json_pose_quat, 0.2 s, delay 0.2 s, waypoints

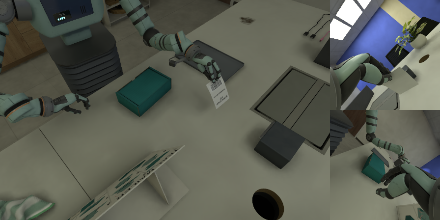R 484 -153 886, -1 35 -94, -1 94 35, 19, tips 12 24 105, 18 55 105, 3 55 105. L 686 302 929, 67 11 -73, -72 -12 -68, 0, tips 13 -34 104, 19 -41 105, 3 -44 104. Base. Camera 1050 -153 1470, -52 33 -79, 57 82 -3
{"right": {"position": [0.484, -0.153, 0.886], "rotation": [0.003, 0.005, -0.984, -0.176], "gripper": 0.019, "thumb": [0.012, 0.024, 0.105], "index": [0.018, 0.055, 0.105], "middle": [0.003, 0.055, 0.105]}, "left": {"position": [0.686, 0.302, 0.929], "rotation": [0.279, -0.709, 0.603, -0.237], "gripper": 0.000, "thumb": [0.013, -0.034, 0.104], "index": [0.019, -0.041, 0.105], "middle": [0.003, -0.044, 0.104]}, "base": [0.000, 0.000, 0.000]}

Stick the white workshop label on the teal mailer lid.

{"right": {"position": [0.484, -0.152, 0.886], "thumb": [0.013, 0.024, 0.104], "middle": [0.003, 0.056, 0.105]}, "left": {"position": [0.709, 0.251, 0.929], "rotation": [0.278, -0.707, 0.605, -0.238], "thumb": [0.015, -0.046, 0.099], "index": [0.017, -0.032, 0.102], "middle": [0.004, -0.039, 0.101]}, "base": [-0.002, -0.001, 0.072]}
